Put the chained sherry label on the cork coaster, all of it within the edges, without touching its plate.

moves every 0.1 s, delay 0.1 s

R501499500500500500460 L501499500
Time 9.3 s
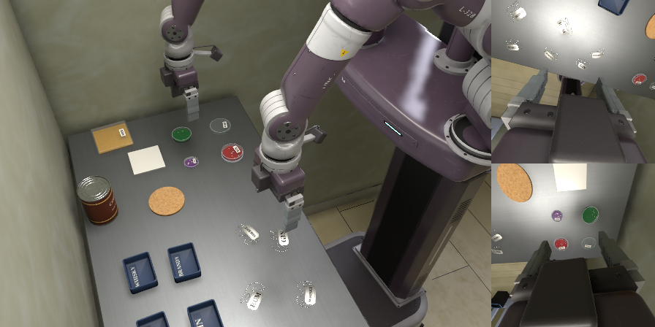C547 R459695480501600500454500589094e498580483 L511678390501600500454500589094e548562395

R503500496500500500460
R505501491500500500460
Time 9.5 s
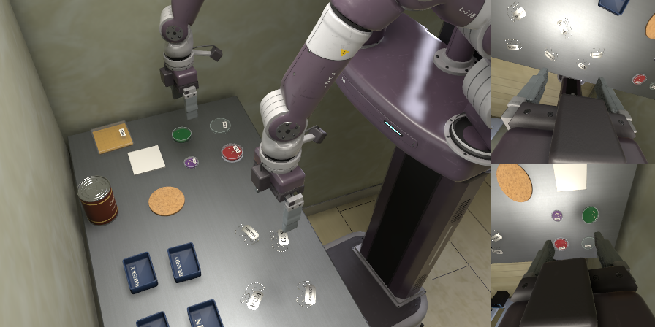C547 R459695480501600500454501589065e498580483 L511678390501600500454500589094e548562395

R509503482500500500476
R513504474 L502500499
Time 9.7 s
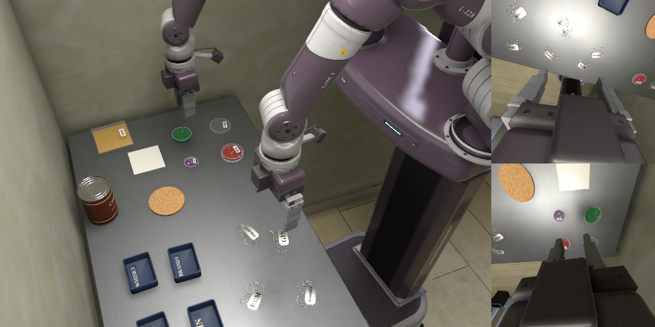C547 R460696478501600500454500589029e498580482 L511678390501600500454500589094e548562395

R517506465500501501500
R520508457
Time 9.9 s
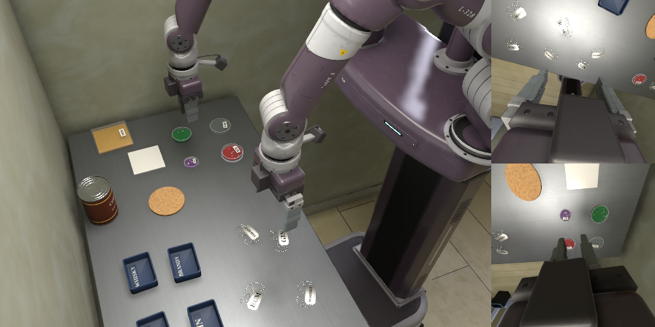C547 R463697472501600500454500589030e498580479 L511678390501600500454500589094e548562395

R523510453
R523510452
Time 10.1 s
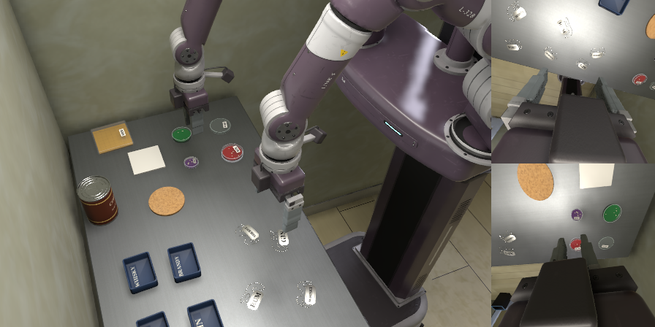C547 R467699463500600501455499589030e500580473 L511678390501600500454500589094e548562395

R523510451
R523510451499501500500
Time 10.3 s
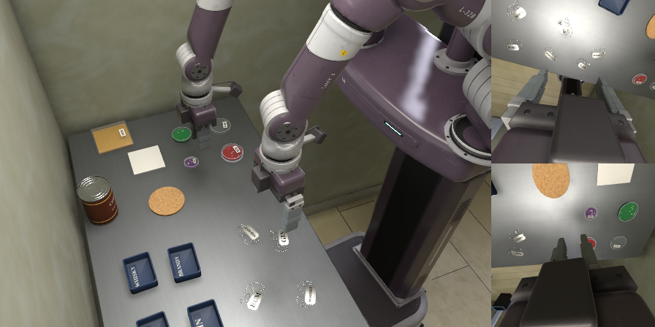C547 R471701453500600501455499589030e501582467 L511678390501600500454500589094e548562395

R523511452
R523512452
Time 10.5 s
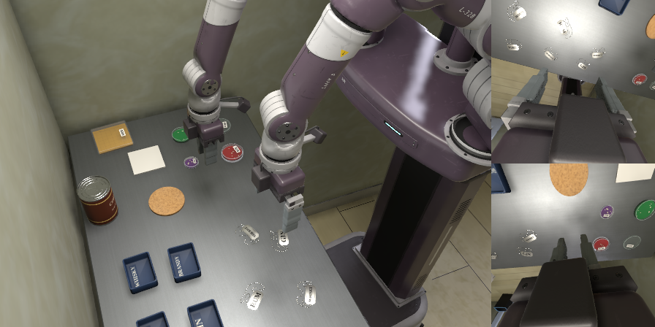C547 R476704443500600501456499590030e504583460 L511678390501600500454500589094e548562395

R523514452
R523517453
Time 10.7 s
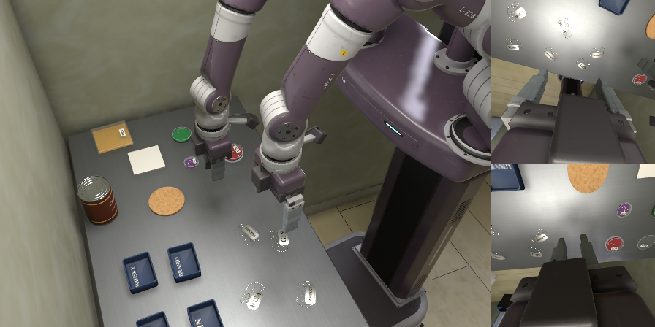C547 R480706433500600501456499590030e506586453 L511678390501600500454500589094e548562395

R521523456
R518529460498501500500
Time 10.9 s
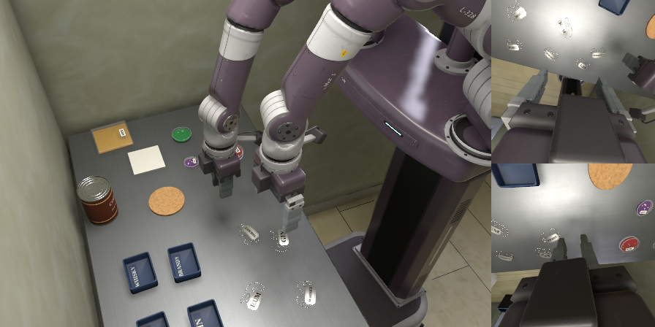C547 R485710424500600501456499590030e508590446 L511678390501600500454500589094e548562395

R514532469
R510533480
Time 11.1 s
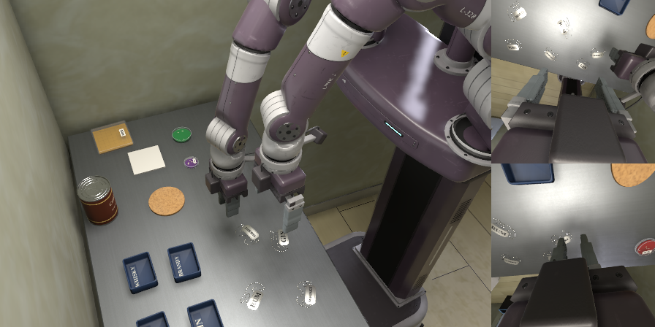C547 R488717416500600501457499590030e510596440 L511678389501600500454500589094e548562395

R506528489499500500500
R503521495
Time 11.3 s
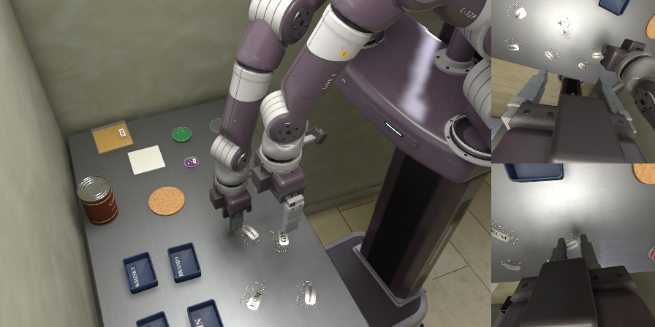C547 R490724412500600501457499590030e511602436 L511678389501600500454500589094e548562395

R501512499
hold
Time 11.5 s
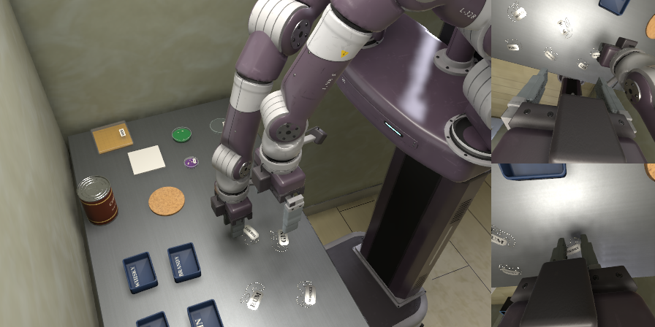C547 R490728411500600501457500590030e511607435 L511678389501600500454500589094e548562395

hold
hold
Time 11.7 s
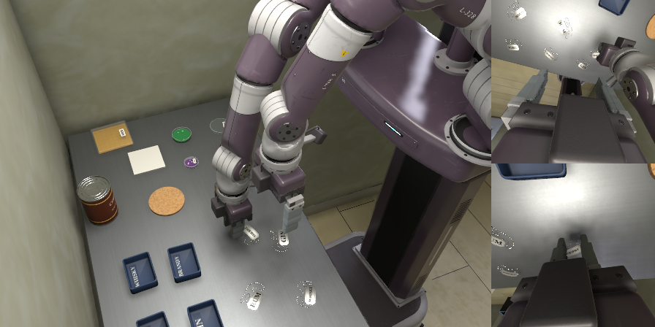C547 R490728411500600500457500590030e511608434 L511678390501600500454500589094e548562395

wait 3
R501498501
hold
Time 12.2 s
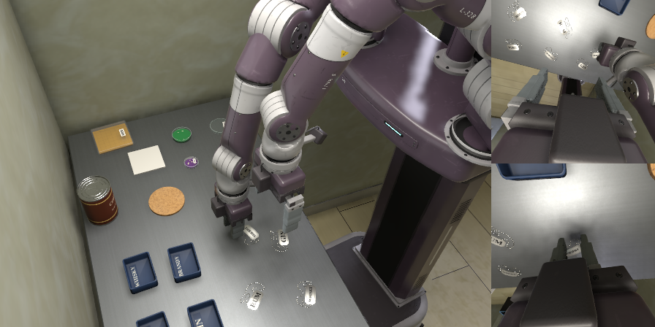C547 R490728412500600500457500590030e511608435 L511678389501600500454500589094e548562395

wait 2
R501500500
R501502500
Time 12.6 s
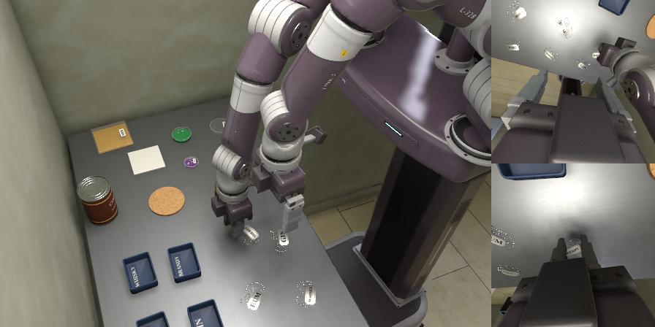C547 R490728412500600500457500590030e511608435 L511678390501600500454500589094e548562395

R501503501
R500504501
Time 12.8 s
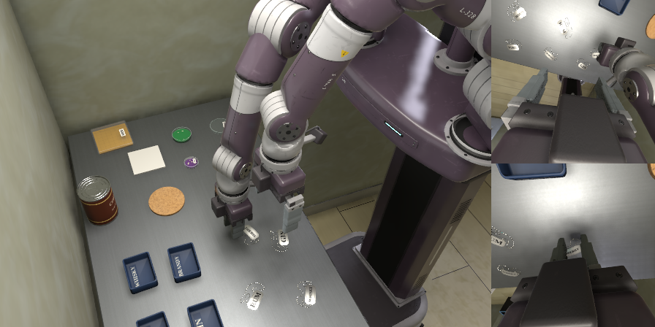C547 R490729412500600500457500590030e511608435 L511678390501600500454500589094e548562395

R500504501
R500504501
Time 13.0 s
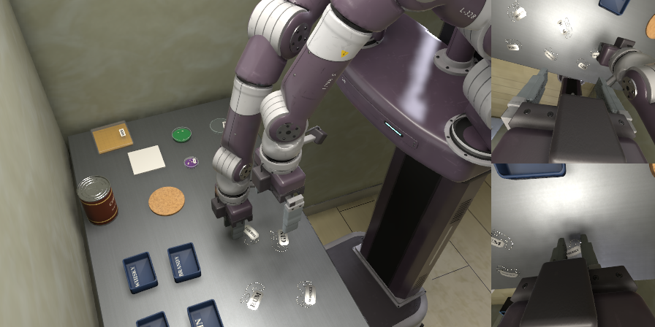C547 R490730412500600500457500590030e511609434 L511678389501600500454500589094e548562395

R500503501
R501504501
